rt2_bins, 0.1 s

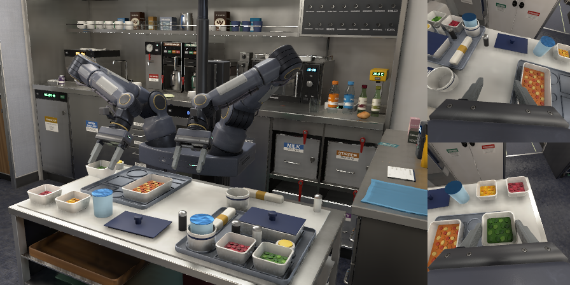R 568 -83 90, 66 -6 -75, -9 -100 0, 74. L 515 194 106, 69 7 -72, 11 -99 1, 69. Base. Camera 1530 689 491, -90 -36 -26, -38 93 2

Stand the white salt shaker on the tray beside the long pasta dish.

0 133 132 124 128 128 128 97 123 147 129 127 129 138 145 128 128 128
